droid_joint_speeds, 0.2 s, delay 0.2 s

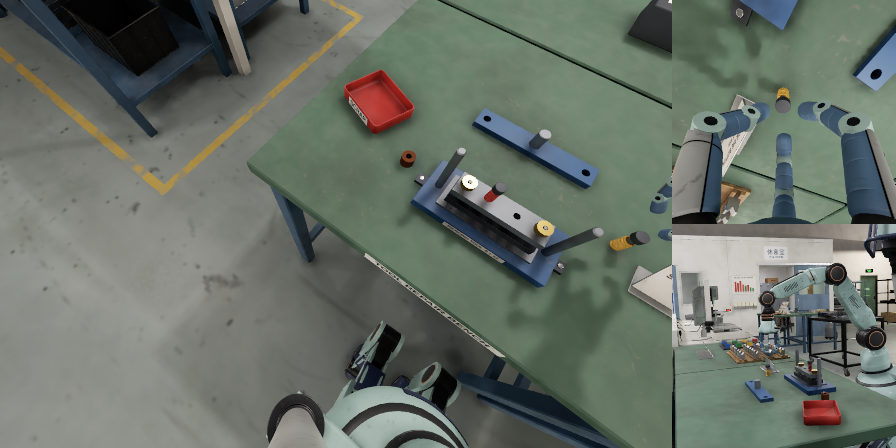R joints 8 14 88 2 67 -10, 484 -68 122, -1 0 -100, 100 2 -1, 34, tips 0 -25 147, 22 12 147, -22 13 146. Torso joints 160. Base. Camera 25 244 534, 28 23 -93, 62 -78 0

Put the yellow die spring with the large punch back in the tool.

[0.02, 0.05, 0.04, 0.01, -0.09, -0.03, 0.76, 0.000, 0.000, 0.000, 0.000, 0.000, 0.000, 0.000, 0.000, 0.000, 0.000, 0.000, 0.000, 0.00]
